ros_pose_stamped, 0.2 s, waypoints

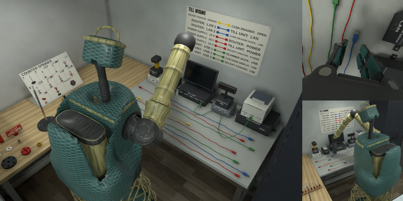R 750 44 59, 1 9 -100, 99 -11 0, 37. Base. Camera -584 -715 1314, 62 44 -65, 56 -83 -3
pose: {position: {x: 0.7503, y: 0.0445, z: 0.0592}, orientation: {x: -0.743, y: -0.668, z: -0.035, w: 0.029}}
gripper: {position: 0.0370}
base: {forward: 0.0000, left: 0.0000, turn_left: 0.000}

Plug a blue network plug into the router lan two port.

pose: {position: {x: 0.7503, y: 0.0457, z: 0.0555}, orientation: {x: -0.743, y: -0.667, z: -0.035, w: 0.029}}
gripper: {position: 0.0300}
base: {forward: 0.0001, left: 0.0000, turn_left: 0.001}
